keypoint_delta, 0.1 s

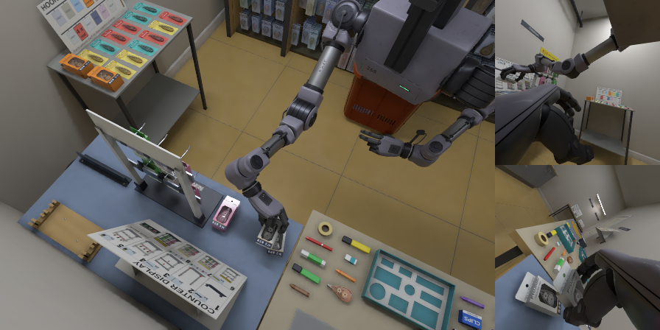R 77 971 300, 6 85 -52, 86 -31 -41, 51, tips 14 13 124, 23 79 125, 5 79 125, -12 42 56, -28 40 51. L 494 1020 699, -53 47 71, 82 50 28, 63, tips 15 -8 124, 24 -86 126, 5 -86 125, -11 -40 66, -27 -38 59. Base. Camera 1072, -1 88 48, 100 1 0

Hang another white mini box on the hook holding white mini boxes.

R488495509518497498483498498t501515498i500493499m500492498r500500500l500499501 L500500500497498499504502501t500500500i500500500m500499500r500500500l500500500 B500500500
